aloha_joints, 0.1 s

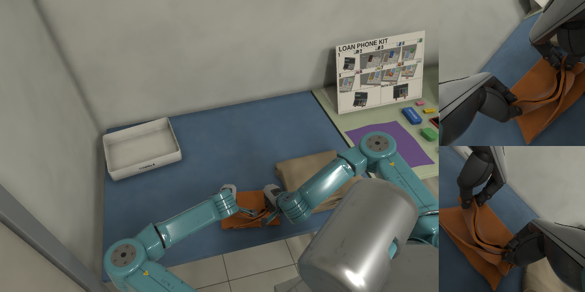R joints 105 14 -105 119 45 -93 114, 478 -15 849, 9 -1 -100, 99 -9 9, 0, tips 16 35 125, 22 50 126, 3 47 124. L joints 98 44 -94 121 50 -67 65, 517 114 858, 0 0 -100, -94 34 0, 1, tips 16 -33 125, 21 -50 126, 6 -50 125. Torso joints 203. Base. Camera 4 278 1781, 64 -18 -75, -33 -94 -6
[1.718, 0.763, -1.642, 2.110, 0.879, -1.176, 1.142, 0.01, 0.016, -0.033, 0.125, 0.021, -0.050, 0.126, 0.006, -0.050, 0.125, 1.827, 0.248, -1.831, 2.076, 0.792, -1.624, 1.995, 0.00, 0.016, 0.035, 0.125, 0.022, 0.050, 0.126, 0.003, 0.047, 0.124, 0.203, 0.000, 0.000, 0.000]

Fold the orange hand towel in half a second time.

[1.718, 0.763, -1.642, 2.110, 0.879, -1.176, 1.142, 0.00, 0.020, -0.074, 0.104, 0.018, -0.024, 0.111, 0.005, -0.037, 0.117, 1.827, 0.248, -1.831, 2.083, 0.792, -1.630, 2.000, 0.00, 0.021, 0.076, 0.104, 0.018, 0.023, 0.111, 0.005, 0.037, 0.118, 0.203, 0.000, 0.000, 0.000]
